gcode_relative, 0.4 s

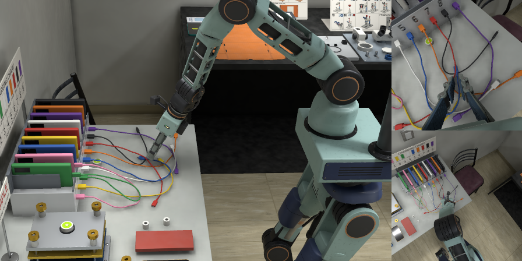R 537 -176 43, 40 -15 -91, -36 -93 0, 14. Base. Camera 532 1285 1041, -8 -84 -53, -100 7 4

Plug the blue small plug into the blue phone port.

G91 G1 X1.0 Y-0.9 Z-14.5
